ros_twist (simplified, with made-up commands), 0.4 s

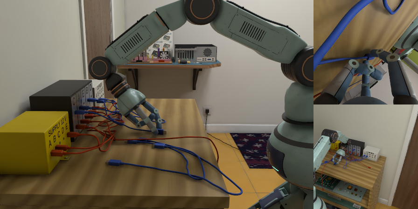R 437 48 832, -63 16 -76, -74 20 65, 31, tips 0 28 102, 18 11 147, -18 10 147. Base. Camera 405 944 1160, 2 -96 -26, -100 -2 -1

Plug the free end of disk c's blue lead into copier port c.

twist: {linear: {x: -0.001, y: 0.000, z: -0.002}, angular: {x: 0.00, y: 0.00, z: 0.00}}
gripper: {position: 0.016}
thumb: {thumb_x: 0.000, thumb_y: 0.000, thumb_z: 0.000}
index: {index_x: -0.031, index_y: -0.019, index_z: -0.011}
middle: {middle_x: 0.031, middle_y: -0.016, middle_z: -0.011}
cmd_vel: {linear: {x: 0.000, y: 0.000}, angular: {z: 0.000}}
